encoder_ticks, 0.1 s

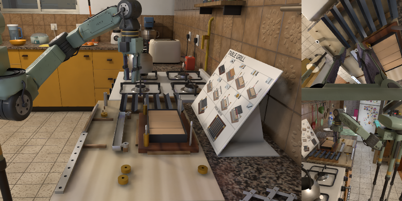R joints -64 112 62 98 -117 -112 92, 653 70 163, 1 0 -100, 68 -73 1, 30. Torso joints 580. Base. Camera 481 -860 401, 25 91 -34, 97 -26 1
1319,3318,2754,3167,714,778,3096,30,580,0,0,2048

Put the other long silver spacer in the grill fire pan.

1194,3301,2743,3256,694,797,3093,30,581,0,0,2048
